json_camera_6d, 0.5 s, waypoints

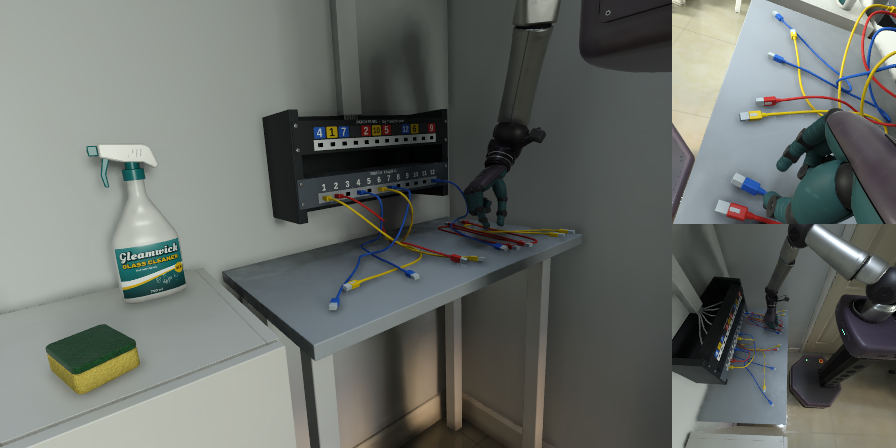R 362 -6 821, 17 98 -6, -95 14 -28, 12, tips 15 28 124, 15 66 125, 6 44 74, -10 40 65, -21 39 60. Base. Camera 1031, -8 -98 -20
{"arm": {"position": [0.362, -0.006, 0.821], "rotation": [0.264, -0.103, -0.959, -0.950, 0.144, -0.277], "gripper": 0.012, "thumb": [0.015, 0.028, 0.124], "index": [0.015, 0.066, 0.125], "middle": [0.006, 0.044, 0.074], "ring": [-0.010, 0.040, 0.065], "little": [-0.021, 0.039, 0.060]}, "base": [0.000, 0.000, 0.000]}

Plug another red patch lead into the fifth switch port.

{"arm": {"position": [0.370, 0.047, 0.813], "rotation": [0.258, -0.110, -0.960, -0.951, 0.147, -0.272], "gripper": 0.012, "thumb": [0.015, 0.029, 0.124], "index": [0.015, 0.065, 0.125], "middle": [0.006, 0.043, 0.074], "ring": [-0.010, 0.040, 0.066], "little": [-0.021, 0.039, 0.060]}, "base": [0.000, 0.000, 0.000]}
